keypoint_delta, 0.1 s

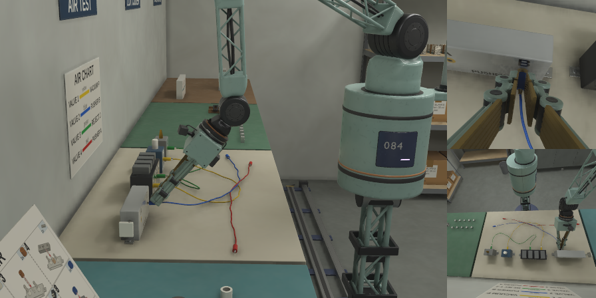R -177 567 1475, -63 78 0, -1 0 100, 11. Base. Camera 1484, 0 27 96, 100 -2 0

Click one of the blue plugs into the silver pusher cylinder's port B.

R490500500499500511499500490 B500500500
